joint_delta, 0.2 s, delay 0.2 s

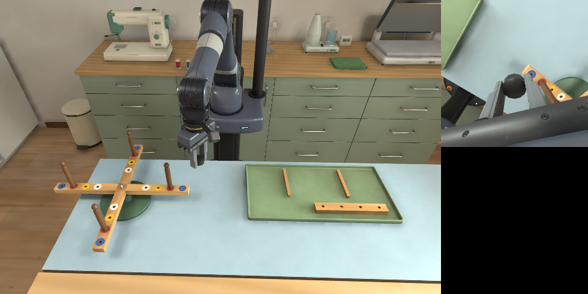R joints 7 42 59 0 79 -63, 605 -68 194, 2 0 -100, 83 -56 2, 32. Torso joints 511. Base. Camera 1226 27 766, -77 -4 -64, -4 100 -1

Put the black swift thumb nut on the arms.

R599531399499571242468 B500500500
